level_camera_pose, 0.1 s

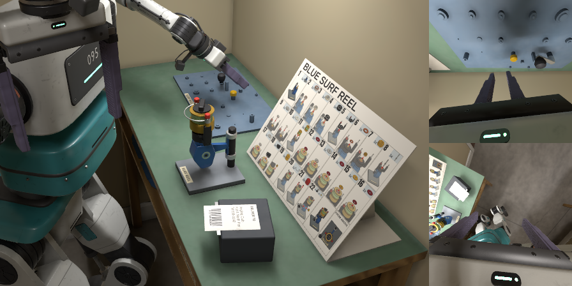R -199 352 560, 0 100 0, -78 0 -63, 128. L 90 665 1314, 66 72 22, -42 10 90, 34. Base. Camera 757, 1 56 83, 100 -1 0
R450588390500600500422500437128 L523666579566572522458510590034 B500500500

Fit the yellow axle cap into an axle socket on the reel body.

L520670585570568523466504594034
